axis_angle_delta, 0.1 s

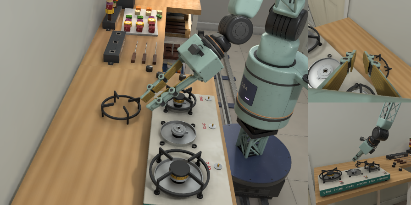R 757 308 148, 76 2 -65, 20 -96 21, 27. Base. Camera 1056 1087 743, -30 -75 -59, -94 32 7

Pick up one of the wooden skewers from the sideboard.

position: 2.2 -5.9 0.0; rotation: -0.64 0.55 0.54 5.6
base: 0.0 0.0 0.0
